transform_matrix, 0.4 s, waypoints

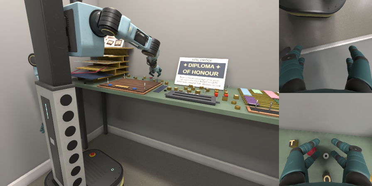R 731 -81 862, 73 23 -64, 30 -95 0, 28, tips 18 -22 131, 19 22 131, -19 22 131, -19 -22 131. L -41 358 479, -19 0 -98, -98 0 19, 112, tips 19 66 131, 19 -66 131, -19 -66 131, -19 66 131. Base. Camera -405 -775 1074, 76 59 -29, 62 -79 2
right matrix: 0.616 0.302 0.728 0.731 0.192 -0.953 0.233 -0.081 0.764 -0.003 -0.645 0.862; gripper: 0.028; thumb: 0.018 -0.022 0.131; index: 0.019 0.022 0.131; middle: -0.019 0.022 0.131; ring: -0.019 -0.022 0.131
left matrix: 0.002 -0.982 -0.187 -0.041 -1.000 -0.002 0.000 0.358 0.000 0.187 -0.982 0.479; gripper: 0.112; thumb: 0.019 0.066 0.131; index: 0.019 -0.066 0.131; middle: -0.019 -0.066 0.131; ring: -0.019 0.066 0.131
base: 0.000 0.000 0.000

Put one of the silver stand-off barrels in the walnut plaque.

right matrix: 0.615 0.302 0.728 0.728 0.193 -0.953 0.232 -0.083 0.764 -0.003 -0.645 0.834; thumb: 0.019 -0.022 0.131
left matrix: 0.002 -0.982 -0.187 -0.041 -1.000 -0.002 0.000 0.358 -0.001 0.187 -0.982 0.479
